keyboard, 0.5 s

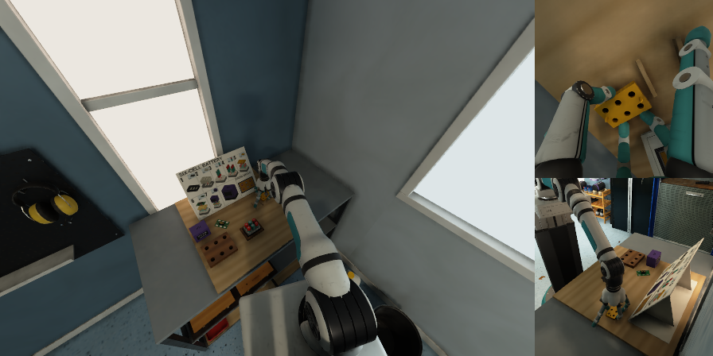R -16 908 766, 0 100 0, -68 0 74, 52, tips 0 -34 147, 110 -36 132, 20 28 147, -20 28 146, -110 -36 132. Base. Camera 1739, 0 70 71, 100 0 0

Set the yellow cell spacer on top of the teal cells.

> a7 r26 s27 e1 x17 thumb 0 7 -3 index -10 3 8 middle -3 -5 -3 ring 2 -3 -2 little 10 3 9
